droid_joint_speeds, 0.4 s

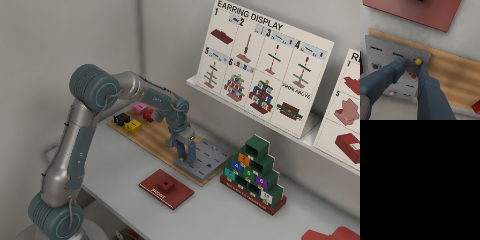R joints 1 22 110 1 38 -2, 571 -7 45, 17 1 -99, -1 100 0, 33. Torso joints 26. Base. Camera -416 -935 1277, 57 54 -62, 69 -72 0

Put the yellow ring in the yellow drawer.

[-0.09, 0.00, -0.01, -0.47, 0.04, 0.45, 0.64, 0.000, 0.000, 0.000, 0.000]
